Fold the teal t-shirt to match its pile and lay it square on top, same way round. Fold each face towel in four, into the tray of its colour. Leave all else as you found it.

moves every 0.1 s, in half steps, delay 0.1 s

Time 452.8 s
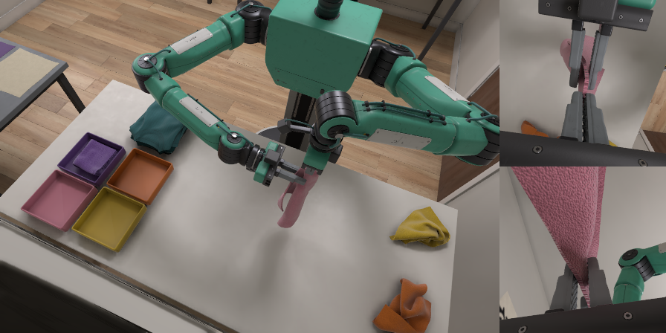C560 R544676343592509463537500593013e428668431 L543664343500600500540500592003e633631349

R501534502
R501534502
R502532501
R502532501
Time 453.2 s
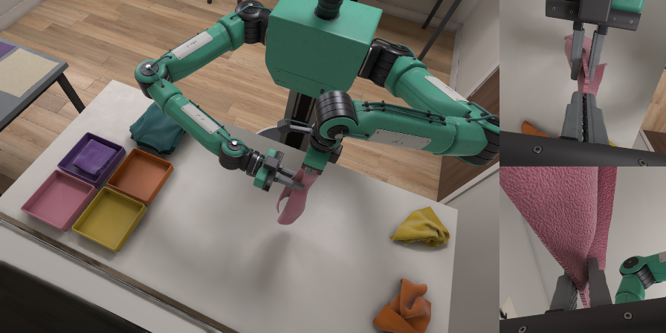C560 R544683343592509463537500593013e429674431 L543664343500600500540500592003e633631349

R501534502e505522497
R501534502
R502534501
R501534502
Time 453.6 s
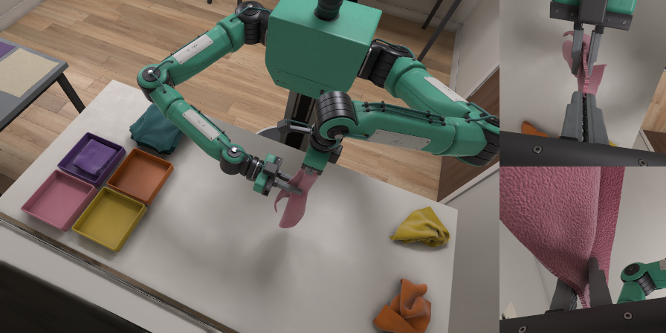C560 R544691343592509463537500593013e429679431 L543664343500600500540500592003e633631349

R496532505
R492532506
R489532507
R489534507
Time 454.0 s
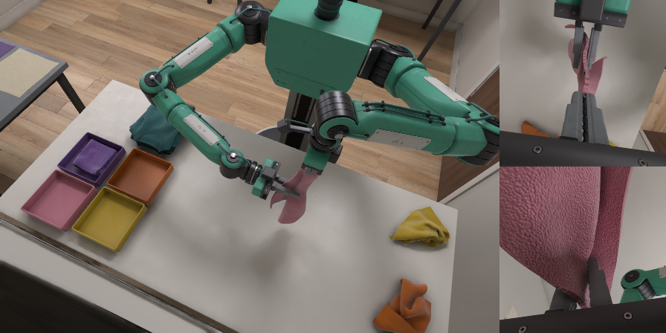C560 R543697343593509463537500593013e429684432 L543664343500600500540500592003e633631349

R488532507
R488532507
R488532507
R487534509
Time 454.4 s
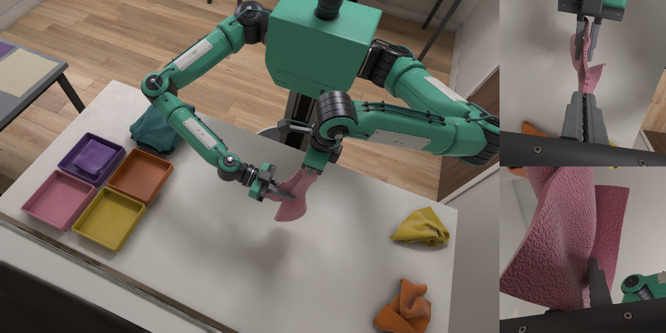C560 R540704344592509463537500593013e429689435 L543664343500600500540500592003e633631349

R487534509
R488534507
R488532507
R488530507
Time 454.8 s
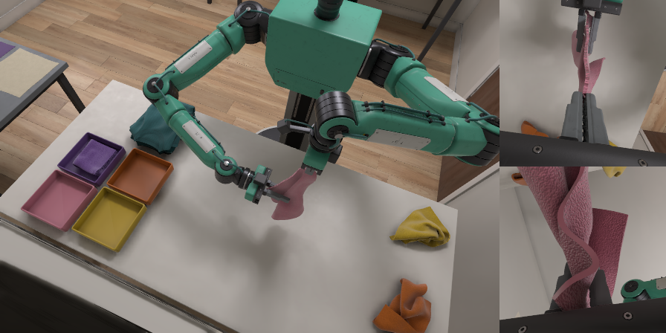C560 R538711346593509463537500593013e429695438 L543664343500600500540500592003e633631349

R485520508502500507500
R480512511504500514500e485460500
R478506510506500516500e482444497
R478506510506500516500
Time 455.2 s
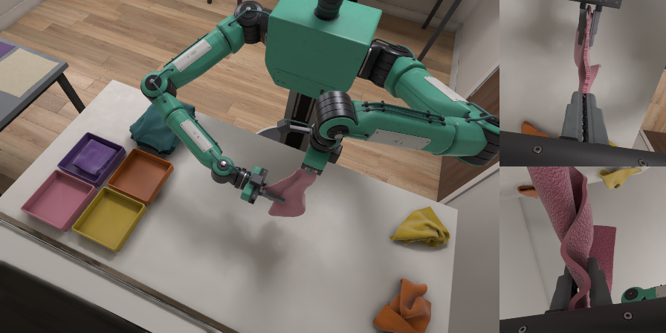C560 R534714347592516463537500593013e426689439 L543664343500600500540500592003e633631349

R478506512506500516500
R478504512506500514500
R478504512506500514500
R480504511506500516500
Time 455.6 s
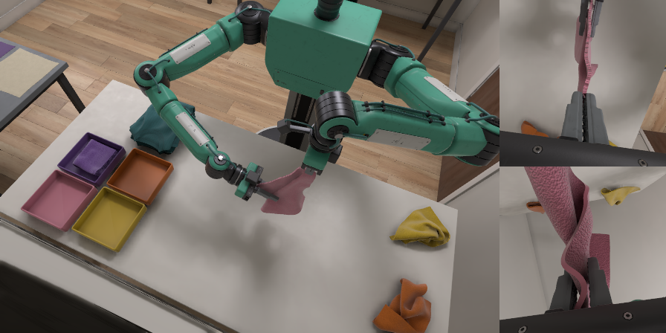C560 R529715349589527464537500593013e423679439 L543664343500600500540500592003e633632349

R480504511506500516500
R480506511506500514500
R485504508505500510500
hold
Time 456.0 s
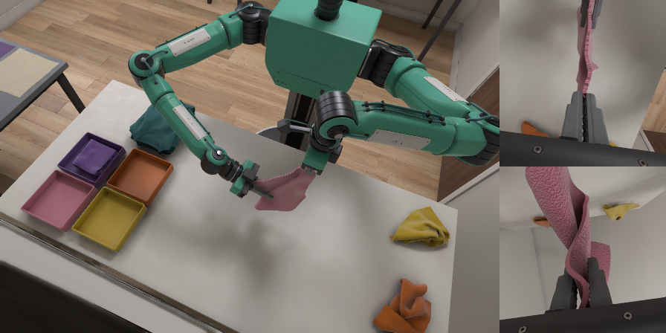C560 R525716351586537465538500593013e422670440 L543664343500600500540500592003e633632349

hold
hold
hold
hold
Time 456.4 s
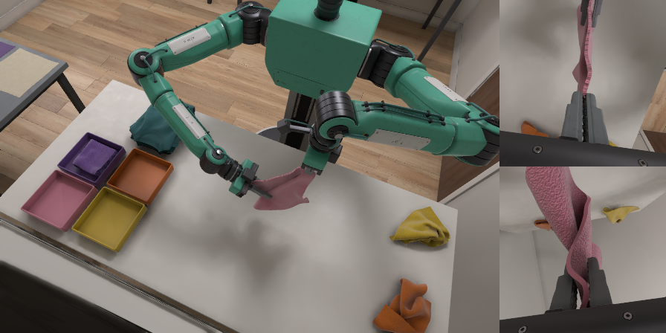C560 R525717351586537465537500593013e422669439 L543664343500600500540500592003e633632349

hold
hold
hold
hold
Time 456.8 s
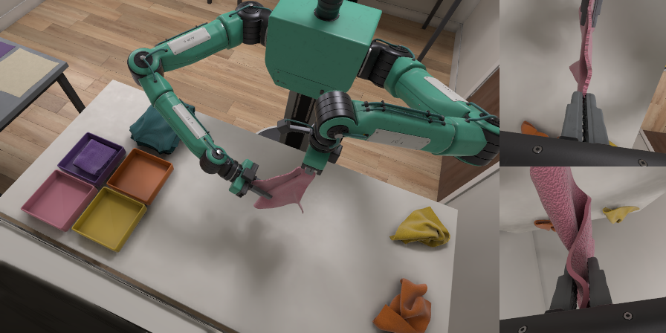C560 R525717351586537465537500593013e422669439 L543664343500600500540500592003e633632349

hold
hold
hold
hold
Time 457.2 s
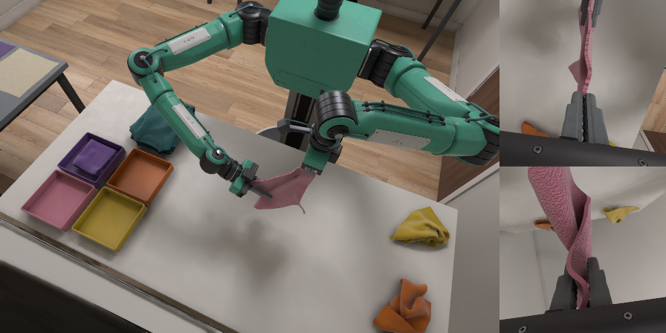C560 R525717351586537465537500593013e422669439 L543664343500600500540500592003e633632349

hold
hold
hold
hold
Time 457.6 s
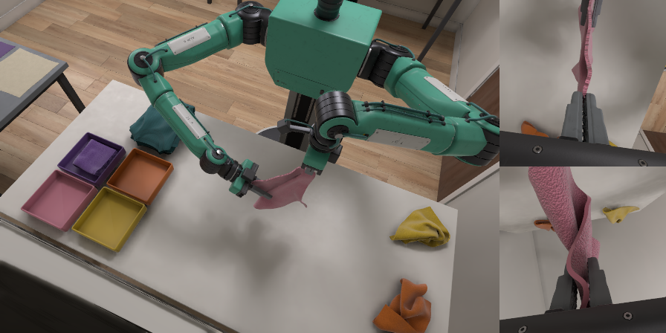C560 R525717351586537465537500593013e422669439 L543664343500600500540500592003e633632349

hold
hold
hold
hold
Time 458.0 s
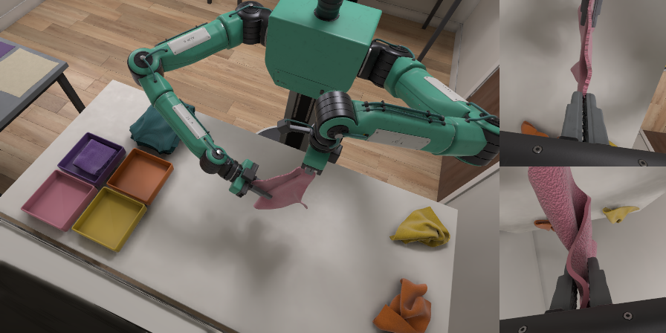C560 R525717351586537465537500593013e422669439 L543664343500600500540500592003e633632349

hold
hold
hold
hold
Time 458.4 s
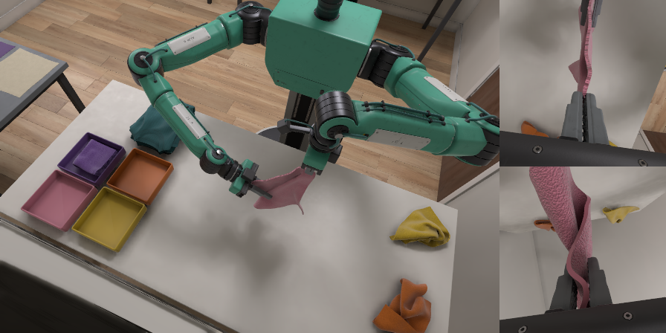C560 R525717351586537465537500593013e422669439 L543664343500600500540500592003e633632349

hold
hold
hold
hold
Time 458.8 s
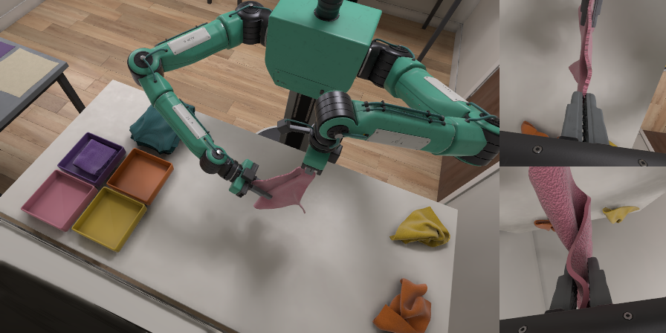C560 R525717351586537465537500593013e422669439 L543664343500600500540500592003e633632349

hold
hold
hold
hold
